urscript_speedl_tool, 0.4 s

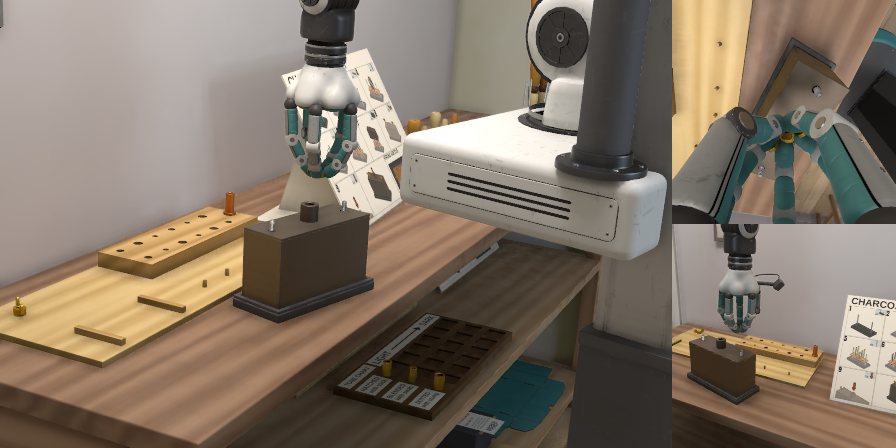R -2 394 1588, 0 100 0, 41 0 -91, 13, tips 0 -9 145, 11 -3 147, 10 13 147, -10 14 146, -11 -4 148. Base. Camera 580, 2 29 96, 100 -6 0

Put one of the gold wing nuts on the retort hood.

speedl(in_tool([0.087, 0.013, 0.014, 0.00, 0.00, -0.10]), a=5)
rq_move(255)
set_thumb([0.000, 0.000, 0.000])
set_index([0.000, 0.000, 0.000])
set_middle([0.000, 0.000, 0.000])
set_ring([0.000, 0.000, 0.000])
set_little([0.000, 0.000, 0.000])
set_base([0.000, 0.000, 0.000])
